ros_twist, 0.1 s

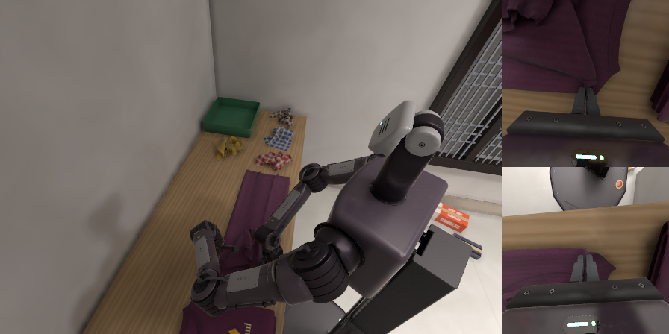R 269 109 28, 0 0 -100, -53 85 0, 4. L 473 224 28, 0 0 -100, -53 85 0, 3. Base. Camera 24 507 1145, 48 -52 -70, -72 -69 2

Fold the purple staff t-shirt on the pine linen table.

right_twist: {linear: {x: -0.006, y: 0.009, z: 0.011}, angular: {x: 0.00, y: 0.00, z: 0.00}}
right_gripper: {position: 0.002}
left_twist: {linear: {x: -0.007, y: 0.014, z: 0.009}, angular: {x: 0.00, y: 0.00, z: 0.00}}
left_gripper: {position: 0.002}
cmd_vel: {linear: {x: 0.000, y: 0.000}, angular: {z: 0.00}}
